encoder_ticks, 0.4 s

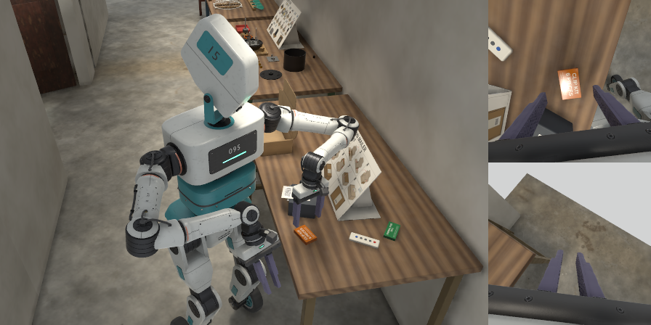R joints 93 40 -99 120 -116 77 -91, 481 -128 947, 42 4 -91, -7 -99 -7, 26. L joints 69 55 -76 133 -101 95 -113, 323 199 914, 0 -1 -100, -16 -99 1, 92. Torso joints 386. Base. Camera 1074 -722 2039, -62 51 -60, 64 77 -1
3108,2505,918,3414,723,2922,1017,26,2835,2679,1187,3566,904,3133,761,92,386,0,0,2048

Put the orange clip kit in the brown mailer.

3108,2505,918,3414,723,2922,1017,26,2779,2677,1147,3547,822,3087,743,92,386,0,0,2048
